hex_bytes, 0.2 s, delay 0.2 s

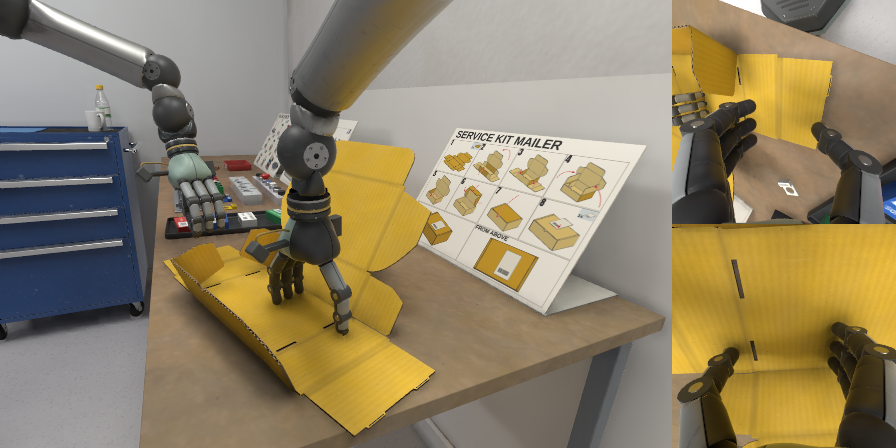R -28 289 493, 3 100 6, -70 -2 72, 106, tips 0 -63 145, 23 60 147, 0 61 147, -23 61 147. L -263 238 698, 27 91 -31, -58 41 71, 64, tips 0 42 145, 23 -40 146, 0 -40 147, -23 -40 147. Base. Camera 310, 1 31 95, 100 -3 0

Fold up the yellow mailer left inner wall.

80080080080080080046C80080080080080080080080080080080080080382281B8028067F17DA800800800800800800800800800800800800800800800
